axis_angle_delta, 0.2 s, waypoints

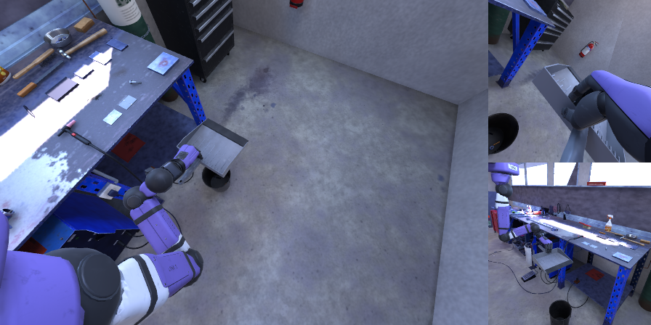R 19 364 933, 14 17 -98, 34 92 21, 0, tips 16 43 121, 22 58 122, 4 51 123, -11 49 117, -27 52 107. Base. Head 83 69. Camera 207 56 1607, 4 36 -93, 99 -12 0

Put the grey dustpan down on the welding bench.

position: 0.0 0.0 1.9; rotation: 0.54 -0.83 0.13 0.4; thumb: -0.5 3.1 -1.9; index: -0.2 -1.4 -0.5; middle: 0.2 -1.7 -1.1; ring: 0.1 -0.5 -0.3; little: 0.0 0.1 0.0
base: 0.0 0.0 0.0
